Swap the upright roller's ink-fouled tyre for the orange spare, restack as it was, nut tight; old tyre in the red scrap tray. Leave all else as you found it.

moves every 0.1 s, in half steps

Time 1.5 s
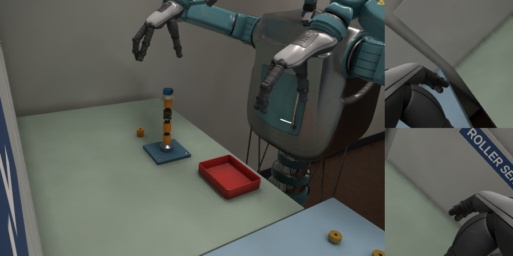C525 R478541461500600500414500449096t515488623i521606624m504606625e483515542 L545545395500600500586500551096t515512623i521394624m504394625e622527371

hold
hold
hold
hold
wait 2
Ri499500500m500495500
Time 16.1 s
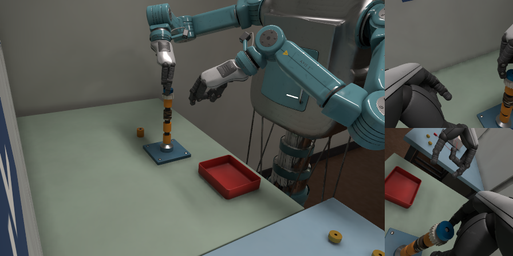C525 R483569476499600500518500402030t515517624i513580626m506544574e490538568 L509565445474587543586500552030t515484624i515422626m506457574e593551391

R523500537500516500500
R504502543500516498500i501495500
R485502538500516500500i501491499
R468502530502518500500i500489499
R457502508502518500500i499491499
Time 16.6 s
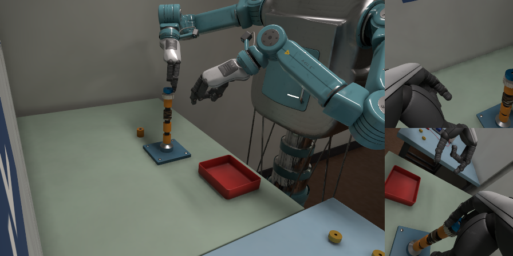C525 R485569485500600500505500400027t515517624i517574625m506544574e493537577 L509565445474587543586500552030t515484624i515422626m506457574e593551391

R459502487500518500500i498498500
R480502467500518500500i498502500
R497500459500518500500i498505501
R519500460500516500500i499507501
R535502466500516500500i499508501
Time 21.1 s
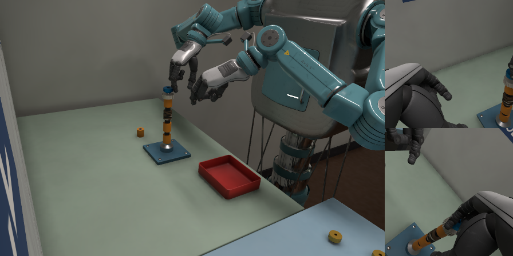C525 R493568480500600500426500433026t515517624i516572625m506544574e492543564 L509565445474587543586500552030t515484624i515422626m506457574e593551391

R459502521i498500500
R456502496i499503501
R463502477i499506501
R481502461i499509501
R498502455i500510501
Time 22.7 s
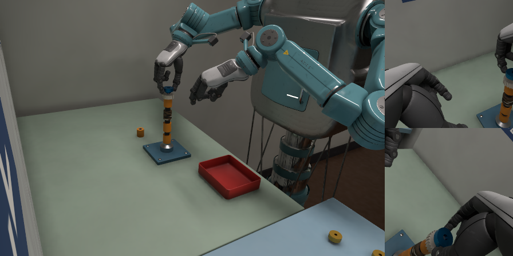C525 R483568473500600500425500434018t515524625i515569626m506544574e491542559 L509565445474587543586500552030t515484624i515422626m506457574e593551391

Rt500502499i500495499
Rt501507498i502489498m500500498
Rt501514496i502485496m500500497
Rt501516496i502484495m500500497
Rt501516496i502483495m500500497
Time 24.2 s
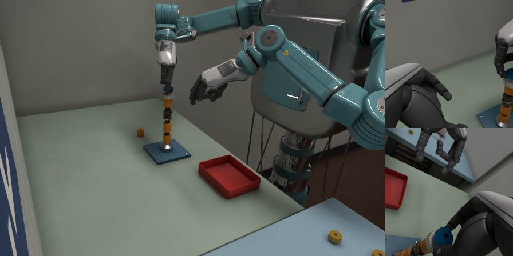C525 R483568473500600501510501400013t515528624i515566626m507544563e490538565 L509565445474587543586500552030t515484624i515422626m506457574e593551391

R502500502500396500500
R502498502498418498500
R500494502500458498500
hold
hold
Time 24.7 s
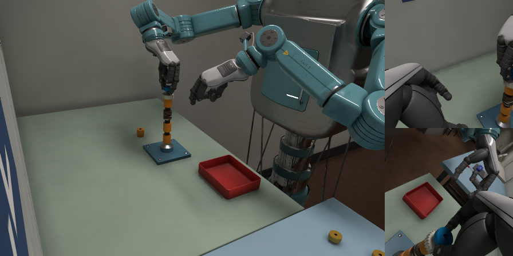C525 R483568473500600500561500421013t514528624i515566626m507544563e489537555 L509565445474587543586500552030t515484624i515422626m506457574e593551391

R500500502500500502500
hold
hold
R500484502 L484506512
R499470508t503514496i503484495m500501499 L466514526
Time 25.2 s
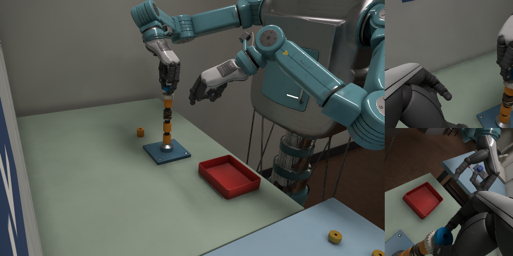C525 R483567473500600500561500421013t514528624i515566626m507544563e488536555 L508566446474587543586500552030t515484624i515422626m506457574e592552392

R489468539 L450520540
R478480572500502500500t501513497 L439524548
R475508583500512500500i502486496e510496580 L434526560e439506552
R478536576500524500500 L435522564
R484564558502532498500 L448514562
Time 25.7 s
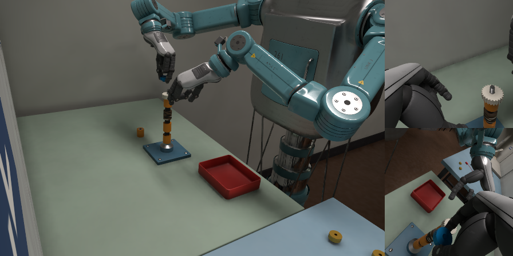C525 R478565489499600500554500416014t515526625i515565625m507545562e490535570 L492572459475587543586500552030t515484624i515422626m506457574e578554404

R489582541500534498500 L458508557
R490596529500532500500 L470504544
R493606525500528500500 L477502535t500498500i500503500
R493612521500526500500 L482500528t500492500i500509500
R494612517500522502500 L485498524t500499500i500502500
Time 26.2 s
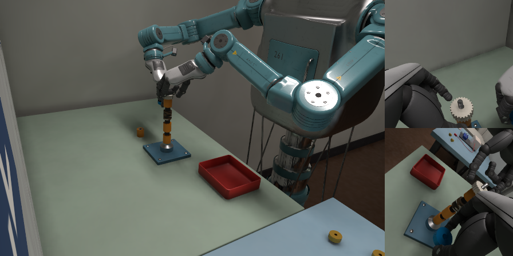C525 R476591497500600500529500404014t515526625i515565625m507545562e498543583 L484573471474587543586500552026t515482624i515425626m506457574e569554415

R496612514500516502500e521530511 L492498515t500494499i501506499m500500499
R499608510500512500500 L497500506t500497500i500505500m500500501
R499590506 Lt500496500m500500501
R500570502t501510497i501490497 Lt500501500i500501500
R500548500500500502500t500503499i500497499 Lt500496499i500504499m500500499
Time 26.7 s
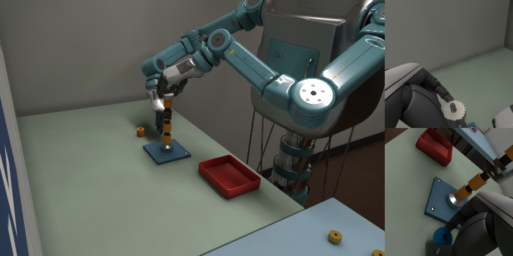C525 R475616500500600500520500402014t515526624i515565625m507545562e502552582 L483572473474587543586500552020t515478624i515430626m506457574e568554416

R500534500t500499500i500501500 Lt500491498i501509497m500500497
R500518500t500499500 Lt501487497i502512497
Rt500498500i500501500 Lm500500497
R500502502t500498500i500503500 Lt501487498m500500497
Rt500495500i500507500m500499502 Lt501488498m500500497
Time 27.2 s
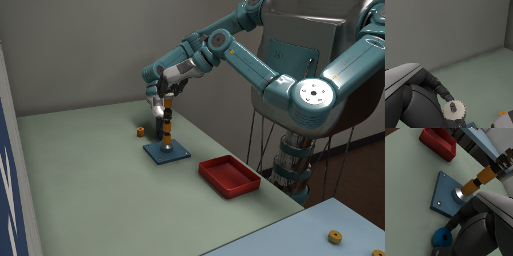C525 R475621500500600500520500402018t515524624i515567625m507545562e503553581 L483573473474587543586500552017t515476624i516431625m506457570e568554416

Rt500493500i500510500m500499506 Lm500500497
Rt500493500i500510500 Li500512497m500500497
Rt500494500i500507500m500500506
R500488500m500500506 L500480500m501500497e493486495
R500468500 L500446500e483470494
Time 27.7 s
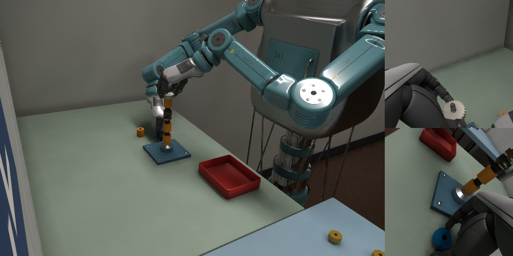C525 R475620500500600500520500402030t515516624i515578625m507544571e503553582 L483571473474587543586500552017t515476624i515432625m506457566e567553416

R498442498500506498500t500503500i500499500m500500503 L505438476
R499426496499512494500t500510499i500493500m499500500 L516456442m500499498
R497432494495520491500t500503500i500498500m500500501 L521496420
R497450492494528487500m500500501 L521538420
R497466492494532485500t500504500i500496500m500499500 L516574440
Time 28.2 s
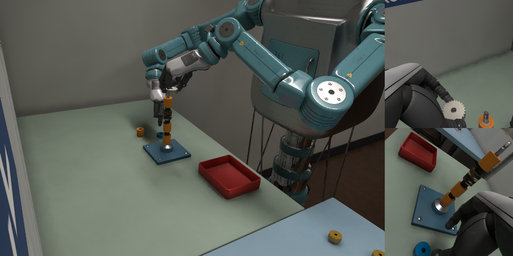C525 R475605498505600497506497400025t515520624i515576625m506544574e501548586 L487566459474587543586500552018t515476624i515432625m507456563e573551406

R495470491494532485500t500501500i500498500m500500501 L511592459e551536479
R497470492494532487500t500503500i500497500m499500500 L508600469e546534490
R497472492494534485500t500498500i500500501m500500501 L508602471e543534496
R497470492494534485500i500500501 L508604473e538534501
R497470492494534485500i499500500 L507604475
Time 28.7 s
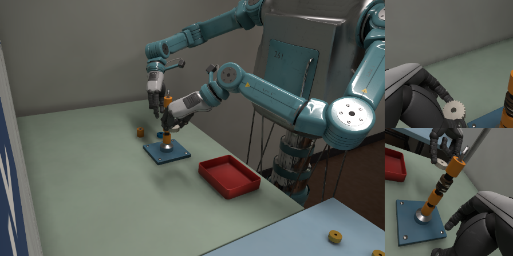C525 R475597496516598488475493403022t515521624i515573626m506543575e502545589 L489591450474587543586500552018t515476624i515432625m507456563e585560404

R497470490494534487500i500499499 L505602478
R497472492494532487500 L504602484
R497470492494532487500 L503590492
R497470492494534485500 L502572498i502511498m500499500
R499472492494534485500 L500552500t500495499i501505499e502512512
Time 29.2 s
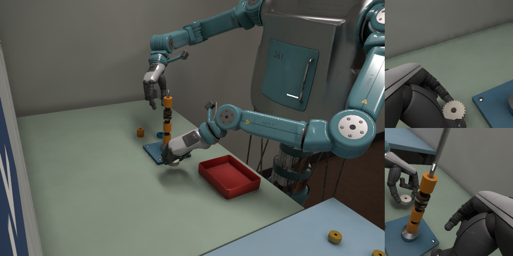C525 R474588493523595477447492416022t515521624i515572625m506543575e503544592 L490616446474587543586500552018t515476624i515431625m507455563e591568408

R499472492494534485500e501490508 L500538500t500501500i500500499m500501500e499506508
R497470492492534485500 L500522500i500499500m500501500
R497470492492532485500 Lt500501500i500499500
R502472488494532485500 Lt500502500i500498500
R505472480494534485500 Lt500504500i500497500
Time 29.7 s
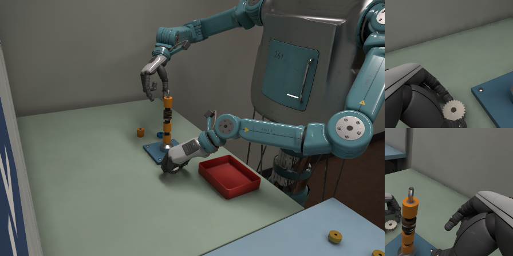C525 R474581490526589464423497436022t515521624i515572625m506543575e503543593 L490621446474587543586500552020t516478624i515429625m507456563e591569409

R515478464495528489500 Lt500508500i500493500m500501505
R529488445497518494500 Lt499509500m500501506
R534496442499508496500 Lt499507500i500494500m499499507
R528500453i500501500 Lt498505500m499500506
R521500466t500506500i500495500 Li500497501m500500505
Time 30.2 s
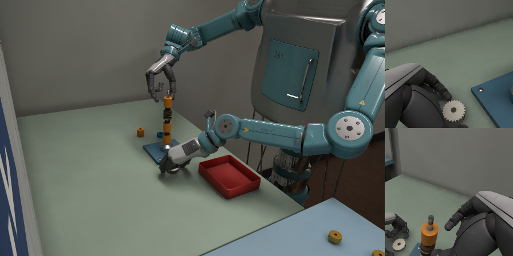C525 R479578479526587458415500448022t515521624i515572625m506543575e501549583 L490621446474586543586500552031t516485624i515422625m506456570e591569409

R518500472t500511500i500490500
R513500481t500503500i500498500m500500499 Lt499499500i501501500
Rt501507499i501493499m500500497 Lt500491500i501507499m500500499
R500500498t500501500i500498500m500500499 Lt500486499i501512499m500500497
Rt500506499i500493499m500500499 Lt501485498i501512498m500500497
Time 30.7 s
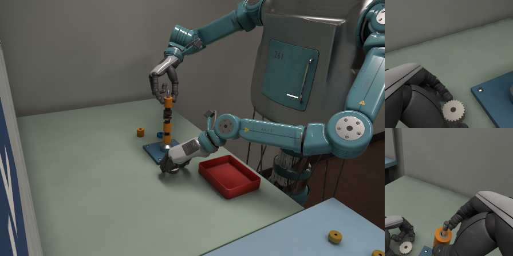C525 R483577474526587458415500448012t515528624i516566625m506543573e500551579 L490621446474586543586500552024t516481624i516427625m506457572e591569409

Rt501510497i501489497m500500497 Lt499504500i499495500m500500502
Rt501512497i502488497 Lt498509501i499491501
Rt501513497i502488497m500500497 Lt498510501i499491501
Rt501512497m500500497 Lt498508501i499494501
Ri501488496m500500497
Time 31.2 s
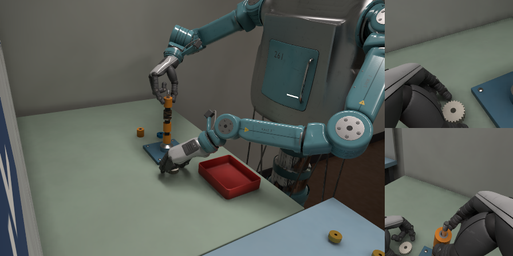C525 R483577474526587458415500448010t515529624i516564625m507543569e500551579 L490621446474587543586500552031t516485624i515421626m506457574e591569409

R500494500m500500497 L500498500t498504500
R500474500 L500480500
R500448500m500500497 L500456500i500501500
R500426500 L501426506t500497500i500503500
R503420508 L502408516t501496500
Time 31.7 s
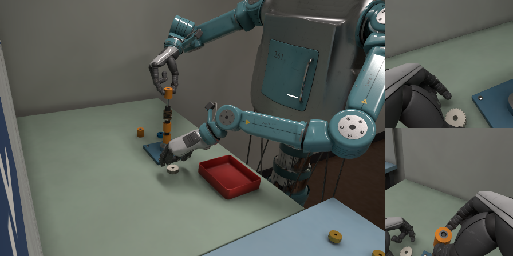C525 R483568474526587457415500448010t515529624i515564625m507543564e498548578 L490612447474587543586500552034t514488624i515420626m506457574e590567407

R510440544m500501498 L504398529t501491500i501508500e480474483
R518474577e518458581 L507398541t501489500e471474492
R521518589 L503402553t500494500i500508499e461476505
R520556581 L494414562t500496500e451480522
R515582567500500500500 L479444568t500500499e445486537
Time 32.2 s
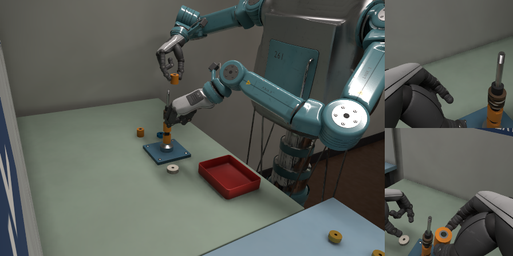C525 R487565491526587457415500448010t515529624i515564625m507544563e504539596 L491587458474587543586500552019t515477625i515430625m506457574e582561407

R513594554 L469472567t500495499i500506499m500500499
R512600550 L471490553t500498500i500501500m499500500
R510600550 L477498537t500498500i500502500
R510600548 L482500530t500494499i501506499m500500498
R509602541 L487500524t500496500i500504500m500500501
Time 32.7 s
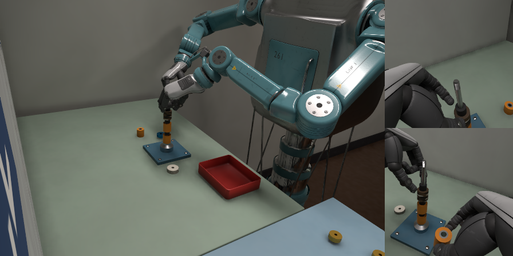C525 R489588503526587457415500448010t515529624i515564625m507544563e514536608 L485583470474587543586500552014t515474624i515433625m506457574e572560417

R508604533 L492500515t500492501
R505602523 Lt500498501i500502501
R503584510 Lt500497500i500503500
R501566504t500508498i501491498 Lt500500499i500504500
R502546502t500502499i500497499 Lt500497499i500502499
